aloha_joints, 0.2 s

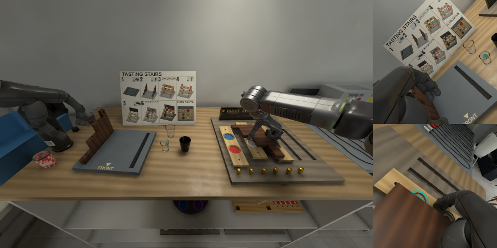R joints 116 37 -113 80 77 -105 125, 569 -340 51, -1 0 -100, 2 -100 0, 95, tips 15 -7 124, 24 101 125, 6 106 125, -10 41 61, -21 40 55. L joints 136 77 -87 120 98 -84 32, 404 301 235, 8 -3 -100, -96 26 -9, 36, tips 16 -21 124, 23 -72 125, 6 -72 126, -10 -40 66, -22 -39 60. Torso joints 210. Base. Head 0 29. Camera 148 1 431, 81 0 -59, 0 -100 0
[2.373, 1.349, -1.513, 2.101, 1.703, -1.472, 0.553, 0.37, 0.016, -0.021, 0.124, 0.023, -0.072, 0.125, 0.006, -0.072, 0.126, -0.010, -0.040, 0.066, -0.022, -0.039, 0.060, 2.023, 0.654, -1.969, 1.394, 1.349, -1.828, 2.189, 0.99, 0.015, -0.007, 0.124, 0.024, 0.101, 0.125, 0.006, 0.106, 0.125, -0.010, 0.041, 0.061, -0.021, 0.040, 0.055, 0.210, 0.000, 0.000, 0.000, 0.001, 0.499]

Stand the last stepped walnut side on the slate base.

[2.373, 1.349, -1.513, 2.101, 1.703, -1.473, 0.553, 0.38, 0.016, -0.021, 0.124, 0.023, -0.072, 0.125, 0.006, -0.072, 0.126, -0.010, -0.040, 0.065, -0.021, -0.039, 0.060, 2.025, 0.655, -1.967, 1.394, 1.350, -1.829, 2.187, 1.00, 0.015, -0.007, 0.125, 0.024, 0.101, 0.125, 0.007, 0.106, 0.125, -0.010, 0.040, 0.065, -0.022, 0.039, 0.059, 0.210, 0.000, 0.000, 0.000, 0.003, 0.499]
